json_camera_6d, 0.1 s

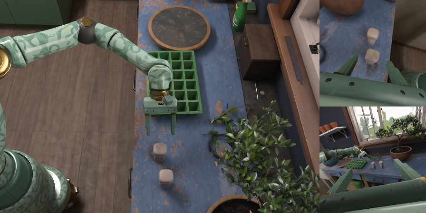R -430 233 738, 90 -30 31, 41 80 -44, 110. L 3 88 1089, 1 97 25, -100 3 -7, 76. Camera 1995, 4 -52 -85
{"right": {"position": [-0.430, 0.233, 0.738], "rotation": [0.117, -0.522, -0.845, 0.413, 0.799, -0.437], "gripper": 0.110}, "left": {"position": [0.003, 0.088, 1.089], "rotation": [0.080, 0.251, -0.965, -0.997, 0.033, -0.074], "gripper": 0.076}}

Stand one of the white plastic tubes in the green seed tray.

{"right": {"position": [-0.430, 0.233, 0.738], "rotation": [0.117, -0.522, -0.845, 0.413, 0.799, -0.437], "gripper": 0.110}, "left": {"position": [0.003, 0.112, 1.103], "rotation": [0.068, 0.252, -0.965, -0.998, 0.018, -0.066], "gripper": 0.076}}
